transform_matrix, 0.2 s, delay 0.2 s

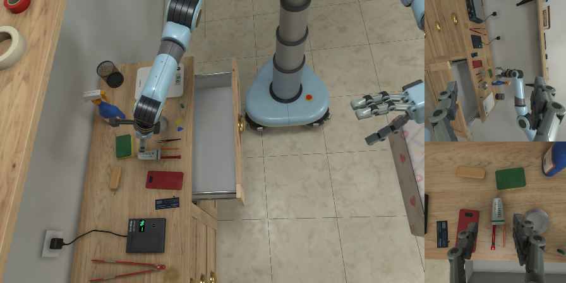R 575 -584 975, 3 -44 -90, -100 -5 0, 57. L 695 37 1254, 21 -91 -36, -21 -40 89, 104. Camera 950 -179 1878, -36 -16 -92, 0 99 -17
right matrix: 0.044 -0.999 0.025 0.575 -0.896 -0.050 -0.441 -0.584 0.442 -0.003 -0.897 0.975; gripper: 0.057
left matrix: 0.955 -0.208 0.213 0.695 0.115 -0.404 -0.908 0.037 0.274 0.891 -0.361 1.254; gripper: 0.104

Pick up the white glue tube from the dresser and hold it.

right matrix: 0.044 -0.999 0.026 0.575 -0.896 -0.051 -0.441 -0.585 0.442 -0.004 -0.897 0.967
left matrix: 0.954 -0.208 0.214 0.695 0.116 -0.403 -0.908 0.037 0.275 0.891 -0.360 1.247
